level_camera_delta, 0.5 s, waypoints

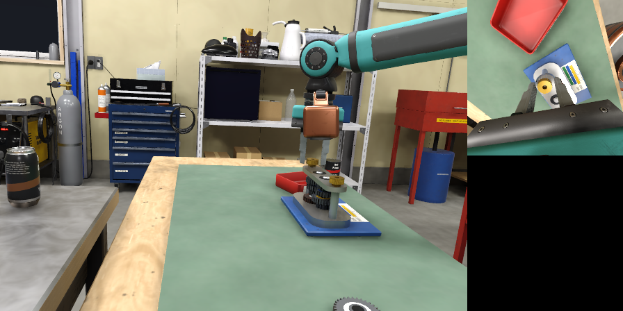R 194 171 818, 0 100 0, 98 0 -20, 36. Camera 1098, 1 21 98, 100 -5 0

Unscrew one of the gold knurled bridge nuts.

R500500499500648500500
